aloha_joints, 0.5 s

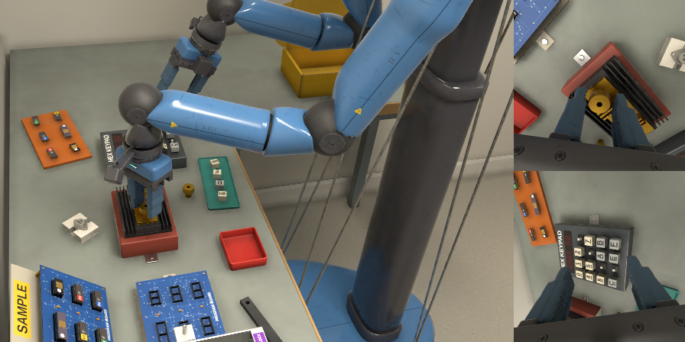R joints 6 -22 128 0 -80 -106, 393 -249 148, 45 -5 -89, -88 -18 -43, 67. L joints -19 17 82 0 -100 -124, 516 66 101, 0 0 -100, 60 -80 0, 33. Torso joints 761. Base. Camera 633 949 895, -28 -73 -62, -95 29 8
[-0.331, 0.298, 1.436, -0.001, -1.738, -2.170, 0.35, 0.108, -0.382, 2.237, 0.000, -1.390, -1.851, 0.71, 0.761, 0.000, 0.000, 0.000]

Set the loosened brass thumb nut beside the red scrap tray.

[-0.328, 0.296, 1.438, 0.005, -1.734, -2.919, 0.13, 0.108, -0.382, 2.237, 0.000, -1.390, -1.850, 0.71, 0.761, 0.000, 0.000, 0.000]
